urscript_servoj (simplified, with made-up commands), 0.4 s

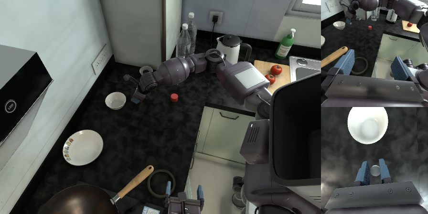R joints 126 76 -75 89 73 -66 -134, 912 -270 102, 48 1 -88, 3 -100 0, 26. L joints 30 89 40 142 -49 39 -33, 549 182 263, 20 -93 -30, -98 -19 -7, 94. Torso joints 18. Camera 538 435 1050, 19 -57 -80, -96 -29 -2
right: servoj([2.2067, 1.3229, -1.3169, 1.5613, 1.2711, -1.1600, -2.3396])
right: rq_move(185)
left: servoj([0.5219, 1.5558, 0.6919, 2.4757, -0.8609, 0.6764, -0.5680])
left: rq_move(0)
set_torso([0.018])

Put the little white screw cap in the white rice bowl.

right: servoj([2.2511, 1.0494, -1.2957, 1.0567, 1.2637, -1.1574, -2.4865])
right: rq_move(197)
left: servoj([0.5227, 1.5556, 0.6912, 2.4755, -0.8598, 0.6765, -0.5690])
